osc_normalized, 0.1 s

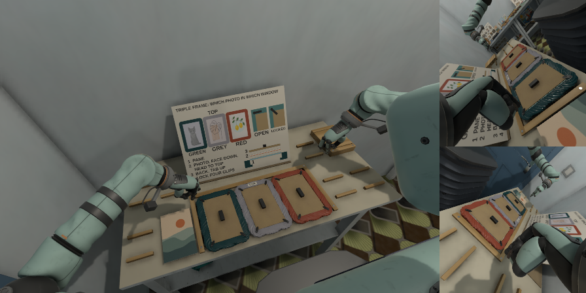R 456 -261 116, 0 0 -100, 1 100 0, 0, tips 18 37 68, 15 39 104, 5 36 63. L 433 230 105, 0 -1 -100, -8 100 -1, 0, tips 18 -38 67, 14 -41 105, 5 -37 63. Base. Camera 82 198 659, 69 -14 -71, -27 -96 -7

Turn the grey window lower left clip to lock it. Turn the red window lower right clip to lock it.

[0.000, 0.000, 0.000, 0.000, 0.000, 0.000, 1.00, 0.000, 0.000, 0.000, 0.000, 0.000, 0.000, 0.000, 0.000, 0.000, 0.044, 0.066, 0.019, 0.004, -0.002, -0.042, 1.00, 0.000, 0.000, 0.000, 0.000, 0.000, 0.000, 0.000, 0.000, 0.000, 0.000, 0.000, 0.000]
